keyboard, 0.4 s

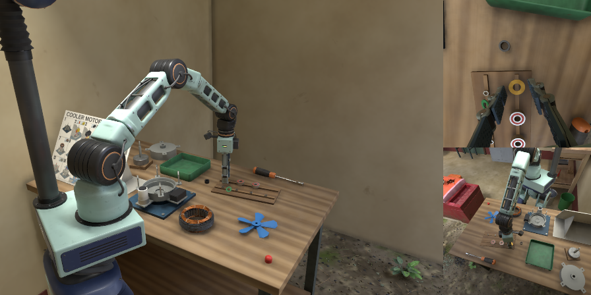R 17 702 1351, 0 100 0, 13 0 99, 45. Base. Camera 742, 0 39 92, 100 0 0

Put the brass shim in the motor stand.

> f4
